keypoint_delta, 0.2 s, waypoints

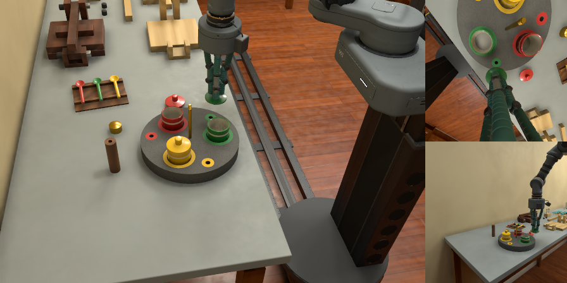R 30 660 905, -1 100 1, -90 0 -44, 16. Base. Camera 1647, 2 68 73, 100 -3 0

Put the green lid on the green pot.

R501485456488500489516500503
